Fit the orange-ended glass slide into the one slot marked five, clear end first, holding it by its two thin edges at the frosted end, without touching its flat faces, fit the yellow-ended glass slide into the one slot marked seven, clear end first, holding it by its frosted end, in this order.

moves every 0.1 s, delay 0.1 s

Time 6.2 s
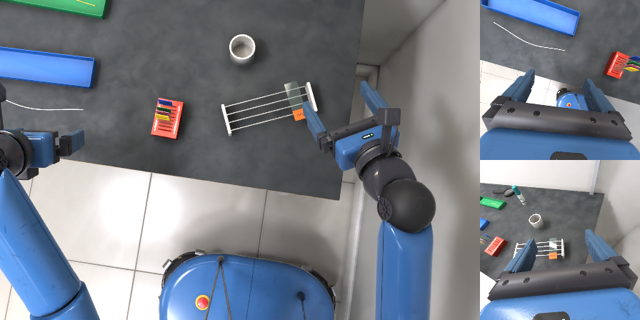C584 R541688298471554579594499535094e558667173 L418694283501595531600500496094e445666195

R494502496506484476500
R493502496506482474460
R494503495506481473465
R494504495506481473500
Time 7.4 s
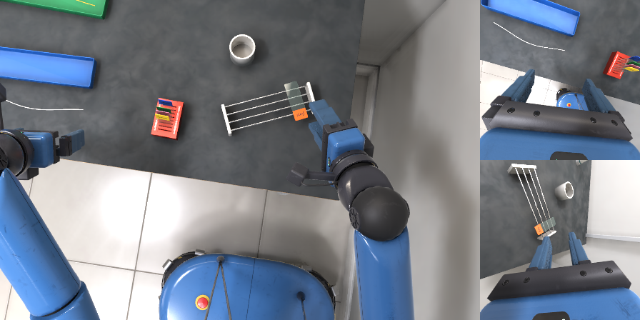C584 R533693291477565572478424561035e557667171 L418694283501595531600500496094e445666195

R497506495505478475500
R497506495505478475500
R498506496505477475500
R499506497505477475500
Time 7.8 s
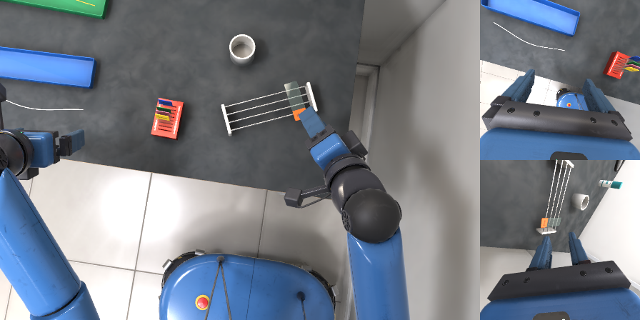C584 R532696290478568570438435544035e557667170 L418694283501595531600500496094e445666195

R499506497504477475500
R500507497504477476500
R500507499504477477500
R500507500504477478500
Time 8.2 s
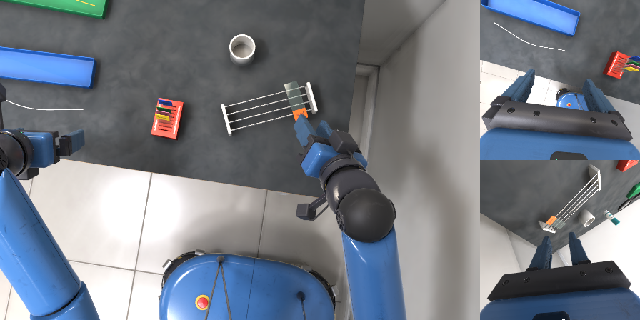C584 R532699288480572567406467507035e557667171 L418694283501595531600500496094e445666195

R500506501504479479500
R501506502503482482500
R500505503502486486500
R500503502501492493500
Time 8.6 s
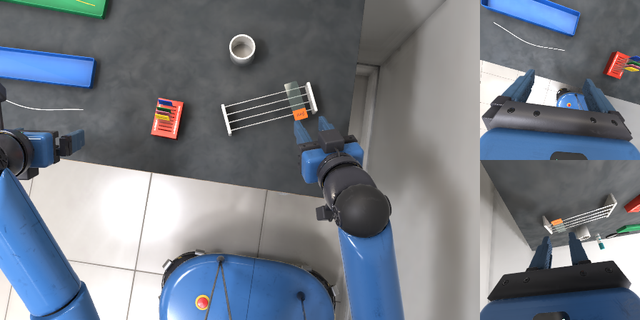C584 R532702289482574565403496477035e556667173 L418694283501595531600500496094e445666195

hold
hold
hold
hold
R501509499
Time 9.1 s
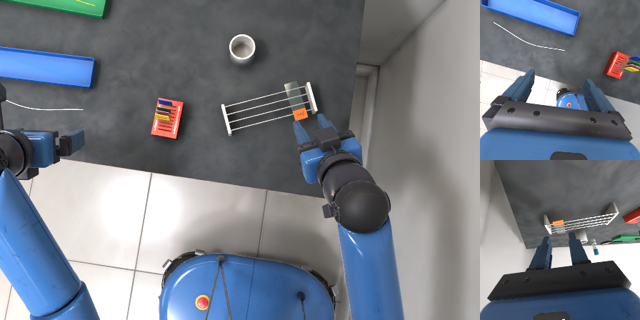C584 R532703289481574564404500473035e556667173 L418694283501595531600500496094e445666195

R501519499
R500525500
R500527502
R499524504
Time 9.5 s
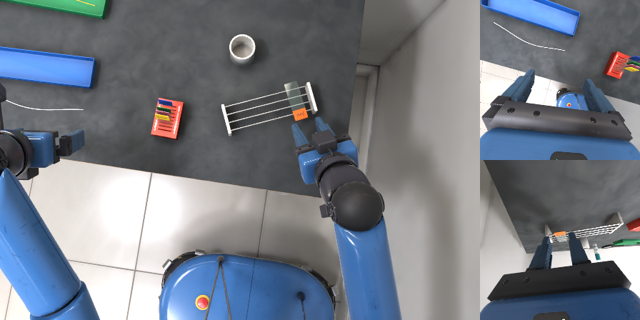C584 R532711289481574564404500473035e557667173 L418694283501595531600500496094e445666195

R499519506
R498512507
R498505508
R498501505
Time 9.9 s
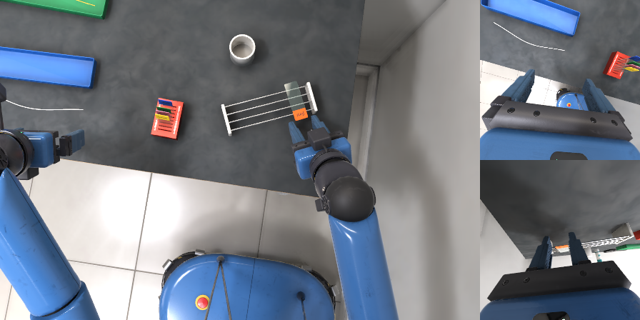C584 R531719293481574564404500473035e556667177 L418694283501595531600500496094e445666195

hold
hold
R500500499500500500495
R500500500
R500499500
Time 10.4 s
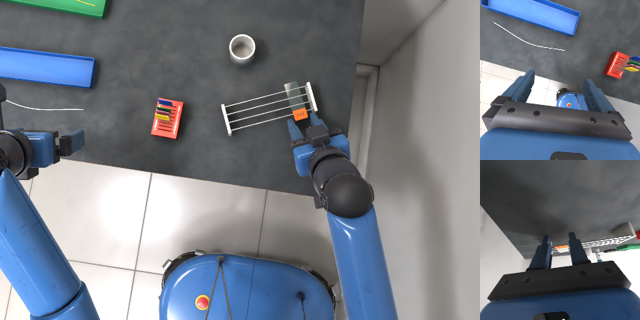C584 R531719293481574564404500473035e556666177 L418694283501595531600500496094e445666195

R500499500500500500495
hold
R500500500500500500495
hold
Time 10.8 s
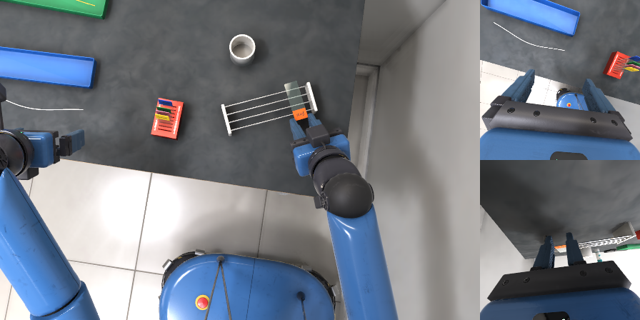C584 R531719293481574564404500473026e556666177 L418694283501595531600500496094e445666195

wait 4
R500499500
hold
R500499500
R500499500
hold
R500499500
hold
R500499500
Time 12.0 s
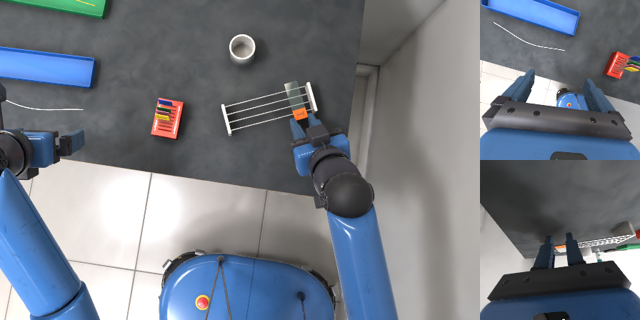C584 R531718293481574564404500473025e556666177 L418694283501595531600500496094e445666195

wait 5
R499488500
R497477500500499498500
R492471501501494493500
R488468502503488487500
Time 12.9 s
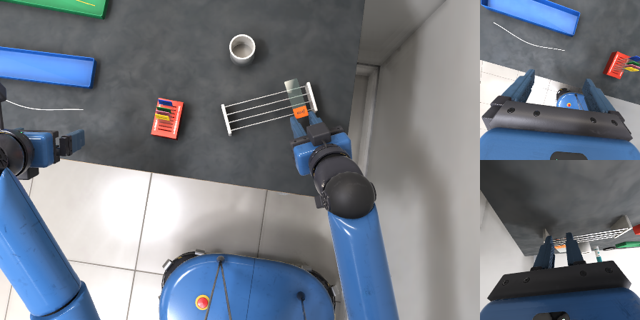C584 R530712293482575564404502471025e555666177 L418694283501595531600500496094e445666195

R486470503504482481500
R484474503504478477500
R482477504504477476500
R481480505503477475500
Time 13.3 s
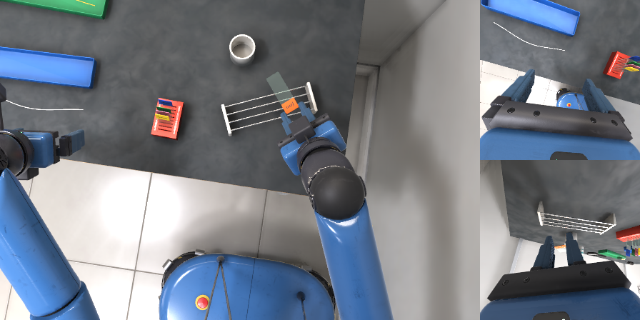C584 R524700294486575564418527450025e553666180 L418694283501595531600500496094e445666195

R481482505503477475500
R481483504502477476500
R480484504502476476500
R479486505502476476500
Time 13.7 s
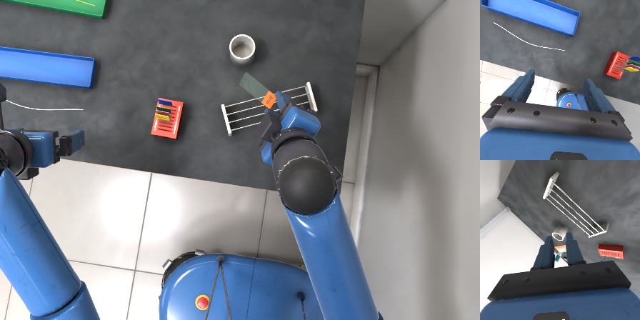C584 R515691297493577563462557427025e547663188 L418694283501595531600500496094e445666195

R479487505501477476500
R478487505500476476500
R477488505500476476500
R477489505500476476500
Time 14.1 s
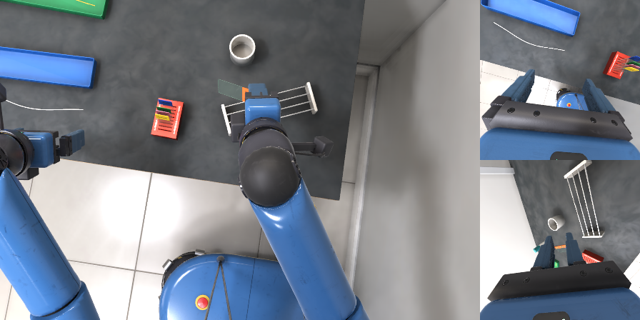C584 R505686299498578563514562423025e541660194 L418694283501595531600500496094e445666195

R476490504499476476500
R475491504498476476500
R475492504498476476500
R474493504498476476500
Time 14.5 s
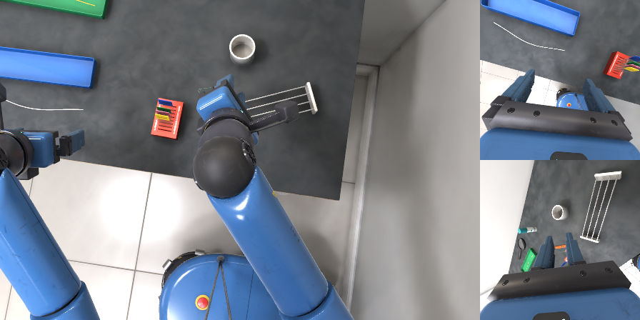C584 R494681301505579562561546436025e532654201 L418694283501595531600500496094e445666195

R473494504497476477500
R473495504496476477500
R475497503497478479500
R477499502497481482500
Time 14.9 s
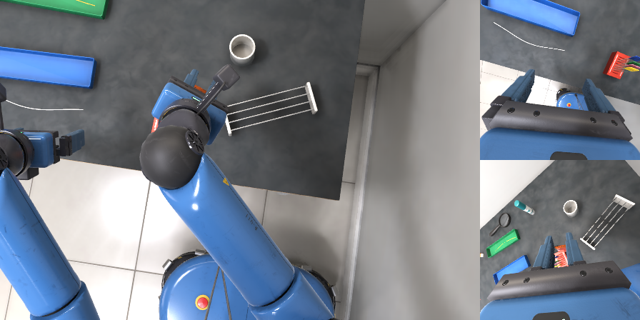C584 R484679303510579560589520459025e525649205 L418694283501595531600500496094e445666195

R479502502498487488500
R482503501498492494500
R490502500499496497500
hold
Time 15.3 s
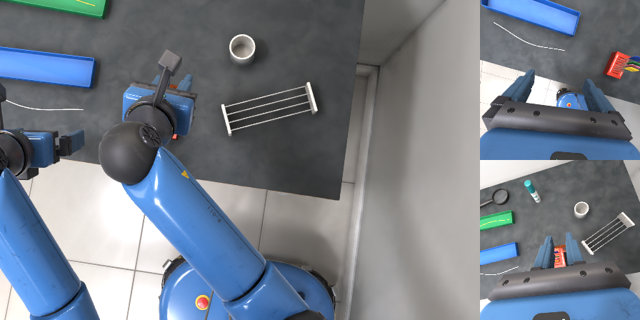C584 R474680304513579560598499480025e518643208 L418694283501595531600500496094e445666195

hold
hold
hold
hold
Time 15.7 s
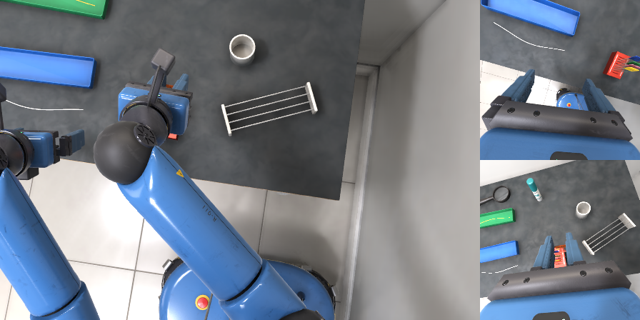C584 R474680304513579560598499480025e518643208 L418694283501595531600500496094e445666195

R494501501
R488502502
R485503502
R486504501
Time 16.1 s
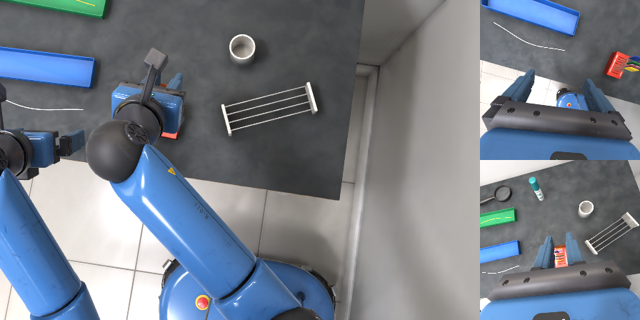C584 R470681305513579560598499480025e515640210 L418694283501595531600500496094e445666195

R490504500
R494505500
R497509499
R499512498
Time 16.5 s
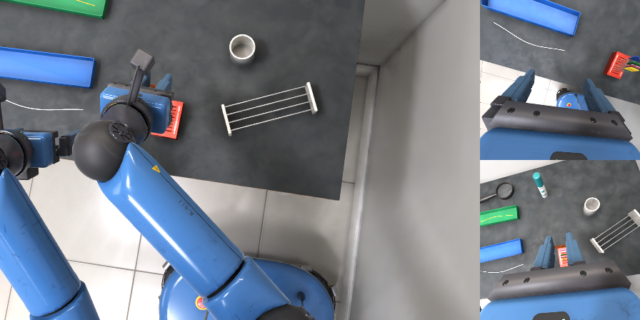C584 R466684305513579560598499480025e513638211 L418694283501595531600500496094e445666195

R500518496
R499522496
R499522496
R499520496
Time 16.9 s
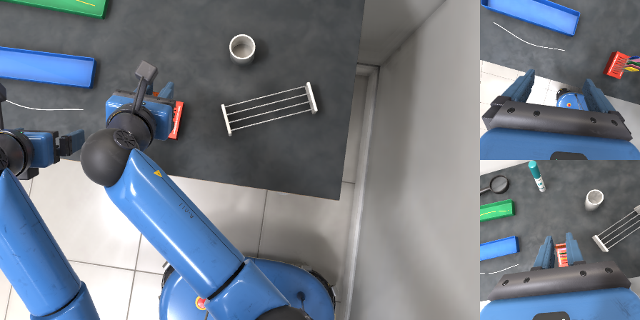C584 R466692304513579560598499480025e513638210 L418694283501595531600500496094e445666195

R499516496
R500511497
hold
R500501500
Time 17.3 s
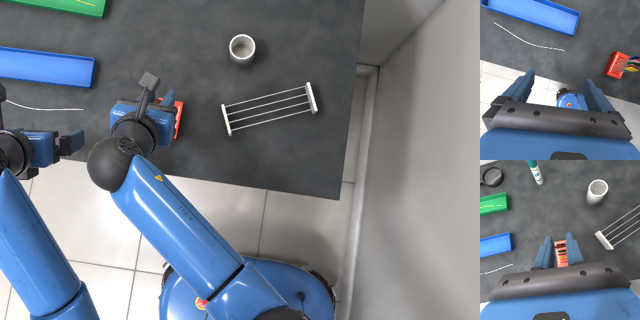C584 R466698302513579560598499480025e512638209 L418694283501595531600500496094e445666195

hold
hold
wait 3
R500501500
R500502500
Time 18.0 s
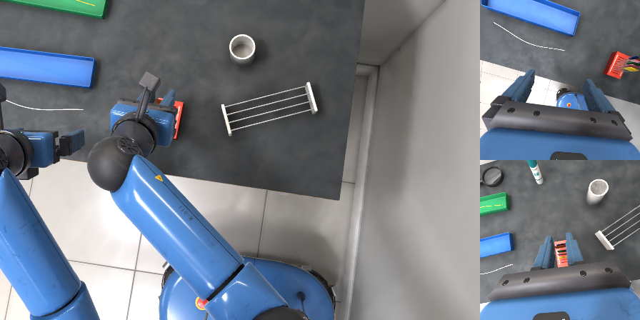C584 R466698302513579560598499480025e512638210 L418694283501595531600500496094e445666195

R500502499
R500502499500500501500
R500503499
R501503499
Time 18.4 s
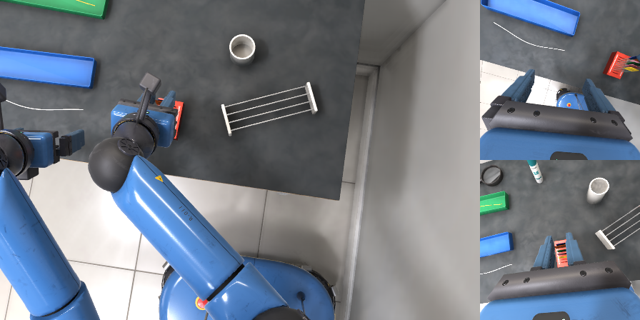C584 R466700302512579560598500480025e512638210 L418694283501595531600500496094e445666195

hold
R500500500
hold
hold
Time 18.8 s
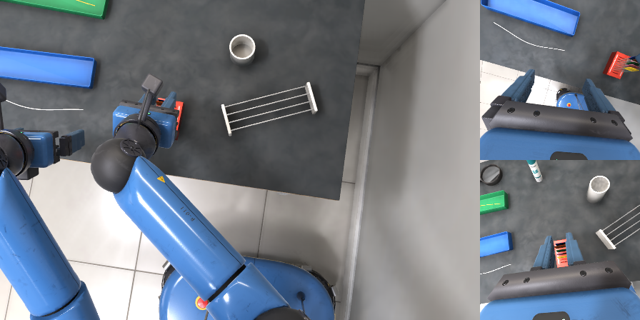C584 R466700302512579560598500480025e512638210 L418694283501595531600500496094e445666195

R500503499
R500506499
R500506499
R500505499
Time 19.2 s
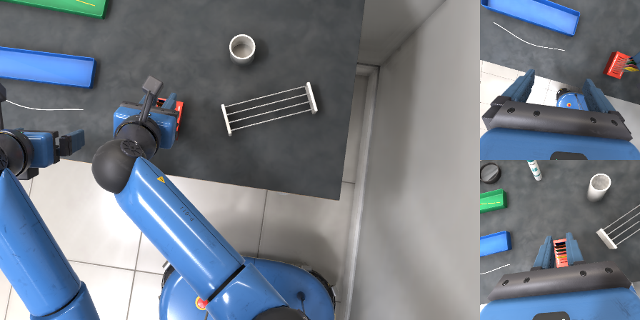C584 R466702302512579560598500480025e512638210 L418694283501595531600500496094e445666195

hold
R500500499500500500510
hold
hold
R500500500
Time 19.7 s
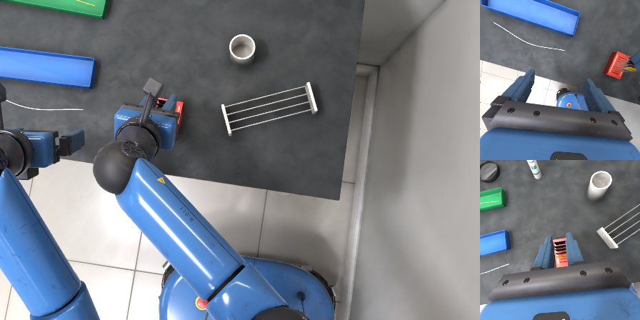C584 R466703301512579560598500480026e512638210 L418694283501595531600500496094e445666195

hold
hold
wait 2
R499498494499500500500
R498498489
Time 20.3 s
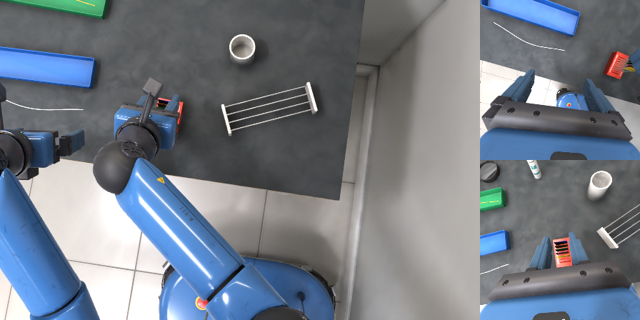C584 R466703301512579560598500480035e512638209 L418694283501595531600500496094e445666195

R498500488499500500500
R498503490499500500500
hold
hold
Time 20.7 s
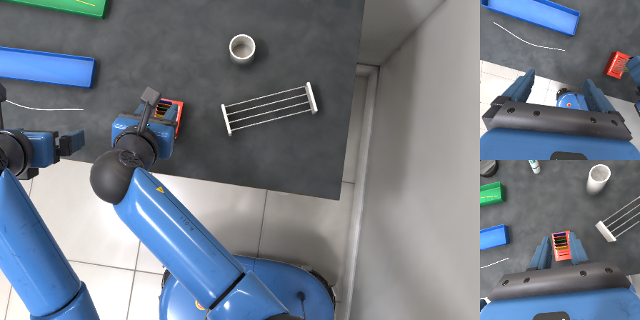C584 R465703297512580559598500480035e513641207 L418694283501595531600500496094e445666195

R500500500
hold
hold
R500500499499500500495
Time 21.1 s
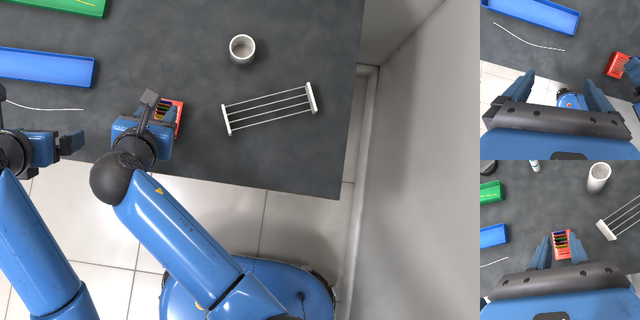C584 R465704297512580559598500480035e513641207 L418694283501595531600500496094e445666195

hold
hold
R501499500500500500495
hold
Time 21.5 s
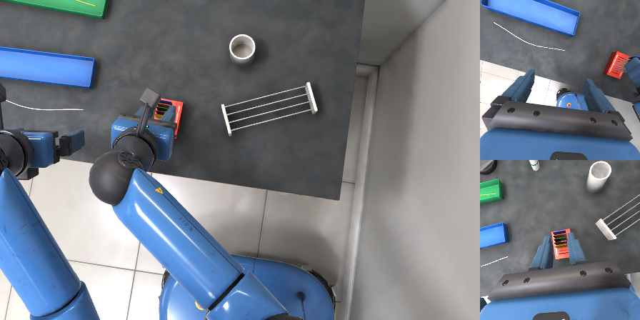C584 R465703297512581558598499480027e513641207 L418694283501595531600500496094e445666195

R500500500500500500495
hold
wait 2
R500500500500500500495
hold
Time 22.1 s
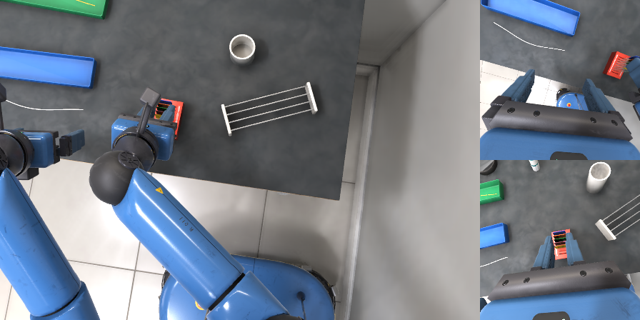C584 R465703297512581558598499480025e513641207 L418694283501595531600500496094e445666195

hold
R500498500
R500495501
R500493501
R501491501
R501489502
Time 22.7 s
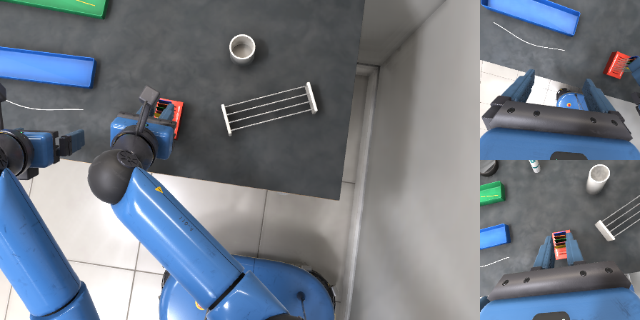C584 R465702297512581558598499480025e513641207 L418694283501595531600500496094e445666195

R501486503
R501479504
R501473505
R501471506
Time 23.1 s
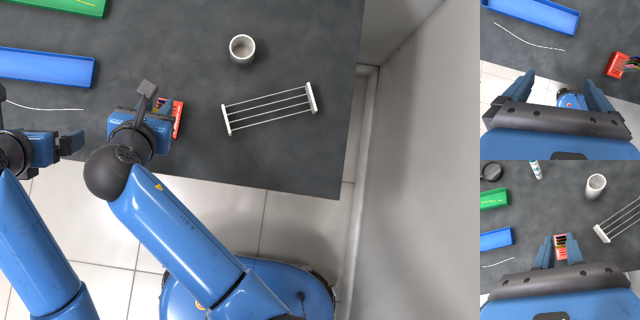C584 R465695298512581558598499480025e514641207 L418694283501595531600500496094e445666195

R501472505
R501477504
R501483503
R501491502
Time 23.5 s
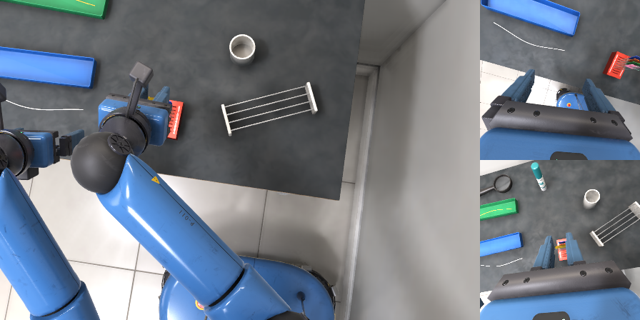C584 R466683300512581558598499480025e513640209 L418694283501595531600500496094e445666195

R500497501
hold
hold
hold
R501497505
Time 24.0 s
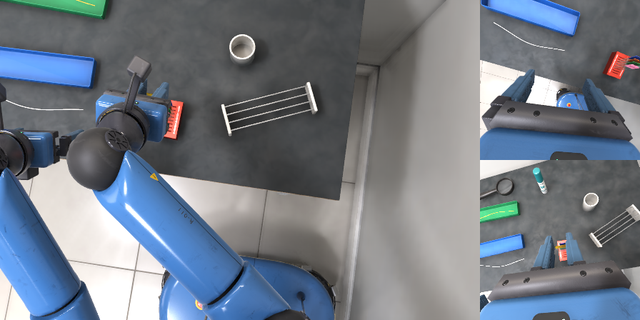C584 R466681301512581558598499480025e513639209 L418694283501595531600500496094e445666195

R503495511501500501500
R503498515
R503503514
R502505511501500500500
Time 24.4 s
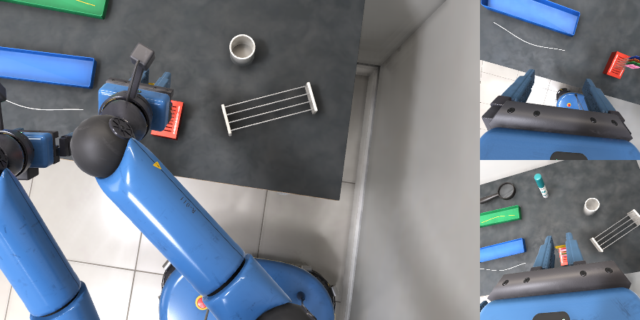C584 R467680306512580559598500480025e513637211 L418694283501595531600500496094e445666195

R502507506
R501509502
R500512499
R499518496
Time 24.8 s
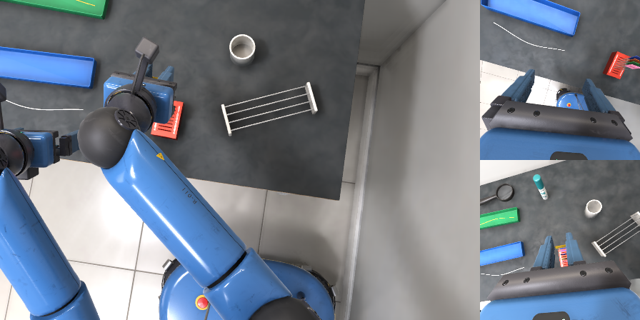C584 R467685308512580559598500480025e513635213 L418694283501595531600500496094e445666195

R499522495
R499522496
R499520496
R499516497
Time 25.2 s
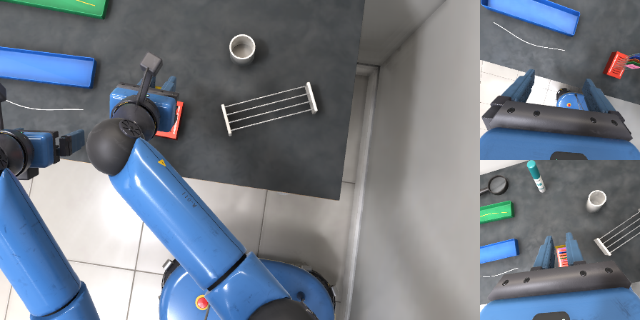C584 R467694307512580559598500480025e512636213 L418694283501595531600500496094e445666195

R500511498
R500505499
hold
hold
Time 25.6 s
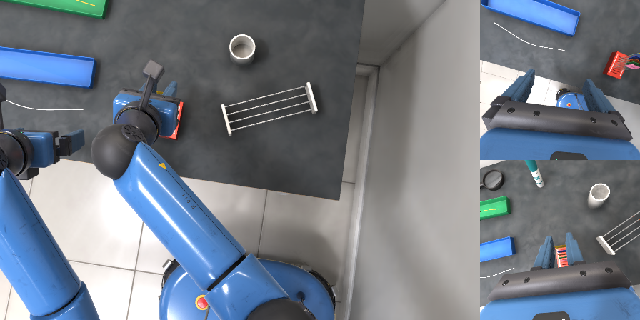C584 R467698306512580559598500480025e512635213 L418694283501595531600500496094e445666195

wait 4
R500501499
R500502499
R500503499
R500503499
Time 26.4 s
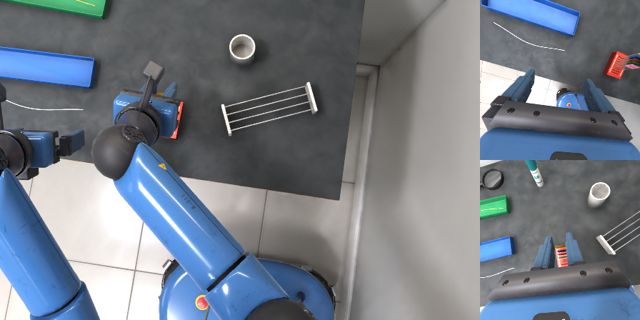C584 R467699306512580559598500480025e512635213 L418694283501595531600500496094e445666195

R500503499
R500503499
hold
hold
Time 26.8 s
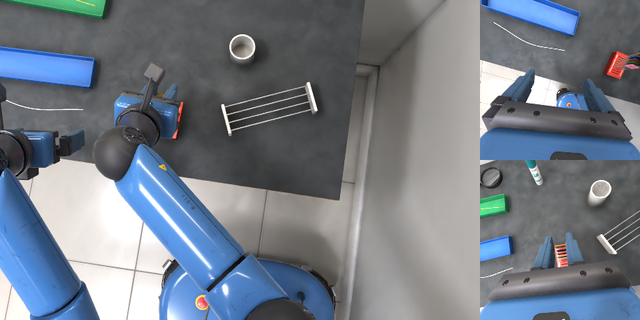C584 R467700305512580559598500480025e512635213 L418694283501595531600500496094e445666195

hold
R500502499
R500504499
R500505499
R500505499
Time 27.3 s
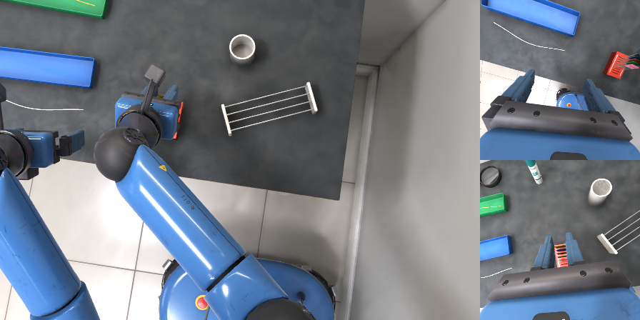C584 R467701305512580559598500480025e512635213 L418694283501595531600500496094e445666195

R500505499
R500504499
hold
R500500499500500500510
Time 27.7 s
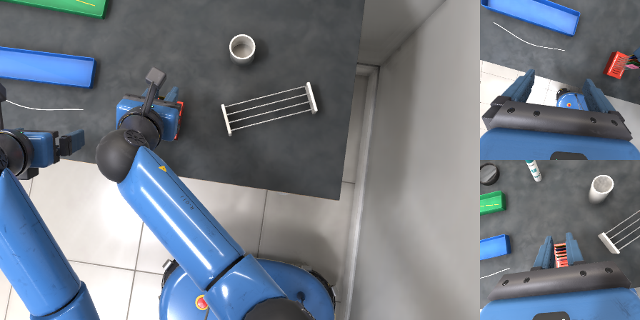C584 R467703305512580559598500480025e511634213 L418694283501595531600500496094e445666195

hold
hold
hold
hold
hold
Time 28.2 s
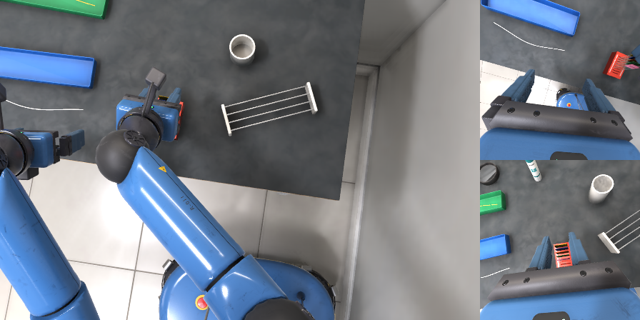C584 R467703305512580559598500480035e511634213 L418694283501595531600500496094e445666195

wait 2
R500489501
R500477500
R500467496
R499461493
